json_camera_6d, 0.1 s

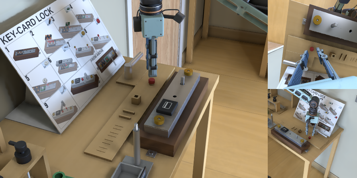R 55 -69 1151, 3 83 56, 10 55 -83, 36. Base. Camera 668, -3 -83 -56
{"arm": {"position": [0.055, -0.069, 1.151], "rotation": [0.994, -0.086, 0.066, 0.102, 0.552, -0.828], "gripper": 0.036}, "base": [0.000, 0.000, 0.000]}

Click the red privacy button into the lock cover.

{"arm": {"position": [0.054, -0.062, 1.158], "rotation": [0.994, -0.087, 0.073, 0.109, 0.557, -0.823], "gripper": 0.036}, "base": [0.000, 0.000, 0.000]}
